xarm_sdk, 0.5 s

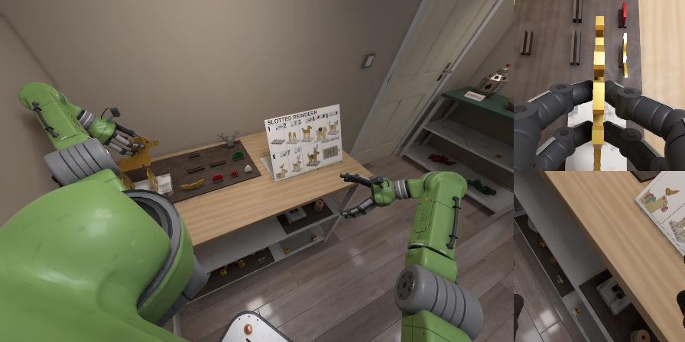R 623 -13 141, -9 78 -62, 89 34 29, 126, tips 18 -74 147, 18 74 147, -18 74 147, -18 -74 147. L 321 720 254, 47 -32 -82, -56 -83 0, 0, tips 19 7 146, 18 -9 146, -18 -9 146, -18 7 146. Base. Head 33 45. Camera 102 45 679, 59 38 -71, 54 -84 0
right.set_servo_cartesian([623.2, -13.4, 140.5, 154.6, -46.5, 129.7])
right.set_gripper_position(850)
right.move_thumb(18.4, -73.8, 146.7)
right.move_index(18.4, 73.6, 146.7)
right.move_middle(-18.4, 73.6, 146.7)
right.move_ring(-18.4, -73.6, 146.7)
left.set_servo_cartesian([321.0, 719.7, 254.3, 180.0, -34.7, -34.2])
left.set_gripper_position(0)
left.move_thumb(18.6, 6.7, 145.8)
left.move_index(18.4, -8.8, 145.9)
left.move_middle(-18.4, -8.7, 145.6)
left.move_ring(-18.4, 7.0, 145.7)
base.move(0.0, 0.0, 0.0)
head.move(32.5, 45.0)

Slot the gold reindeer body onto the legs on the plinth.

right.set_servo_cartesian([623.5, -12.3, 140.4, 154.6, -46.5, 129.7])
left.set_servo_cartesian([322.3, 720.3, 248.9, 179.9, -34.6, -34.2])
left.set_gripper_position(1)
left.move_thumb(18.6, -14.4, 133.2)
left.move_index(18.4, 21.9, 126.9)
left.move_middle(-18.4, 20.2, 128.6)
left.move_ring(-18.4, -22.5, 127.0)
